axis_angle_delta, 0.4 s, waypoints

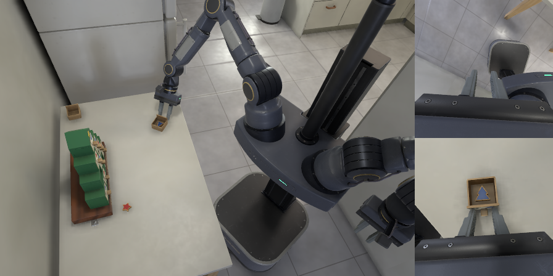R 261 -537 23, 45 21 -86, 42 -91 -1, 30. L 235 322 295, 0 0 -100, 0 -100 0, 25. Base. Camera 743 190 1012, -45 -41 -80, -74 67 7

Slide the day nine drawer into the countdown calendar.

right position: 0.0 0.0 -0.7; rotation: -0.90 0.42 -0.10 0.1
left position: 0.0 0.0 0.0; rotation: -0.01 1.00 -0.02 0.1
base: 0.0 0.0 0.0
